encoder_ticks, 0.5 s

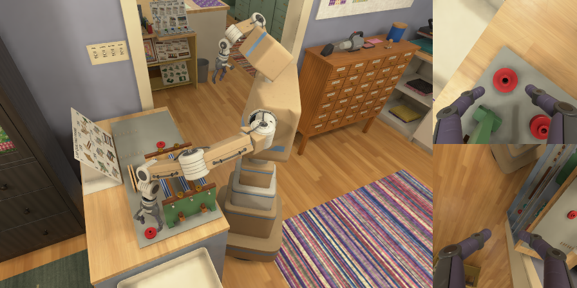R joints 153 58 -126 135 -79 25 101, 322 -352 317, 17 0 -99, 48 88 8, 42, tips 0 -30 146, 0 29 146. L joints 93 46 -125 62 -61 4 -86, 459 532 67, 5 20 -98, 96 -28 -1, 65, tips 0 41 146, 0 -41 147. Torso joints 513. Base. Camera 99 1049 1116, 11 -72 -69, -98 -18 3
3792,2705,617,3589,1150,2329,3193,42,0,-30,146,0,29,146,3107,2572,626,2755,1359,2096,1067,65,0,41,146,0,-41,147,513,0,0,2048

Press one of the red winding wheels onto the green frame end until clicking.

3792,2705,617,3589,1150,2329,3193,43,0,-30,146,0,29,146,3068,2554,623,2709,1390,2108,1056,65,0,41,146,0,-41,147,513,0,0,2048
